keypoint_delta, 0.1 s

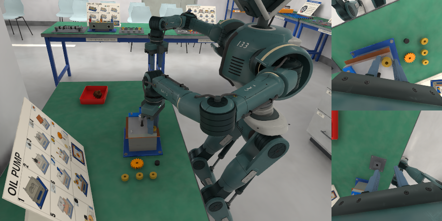R -32 416 1116, 0 100 0, 79 0 61, 40. L -27 527 723, -1 100 1, -40 0 -92, 34. Base. Camera 638, 2 52 85, 100 -4 0

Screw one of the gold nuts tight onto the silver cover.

R500500500 L500500501502500499500500499 B500500500
